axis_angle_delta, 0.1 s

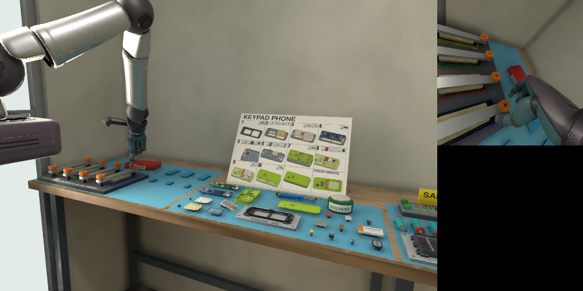R 573 105 871, 1 0 -100, 69 72 1, 33, tips 24 10 126, 15 73 125, 6 43 74, -10 40 66, -21 39 60. Base. Camera -266 -685 1130, 89 43 -17, 44 -90 2

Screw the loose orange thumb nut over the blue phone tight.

position: -0.1 -0.3 0.4; rotation: -0.11 0.98 0.16 0.4; gripper: 5.3; thumb: 0.1 -1.3 -0.3; index: 0.0 -0.1 0.0; middle: 0.0 0.0 0.0; ring: 0.0 0.0 0.0; little: 0.1 0.0 -0.1
base: -0.1 0.0 -0.1
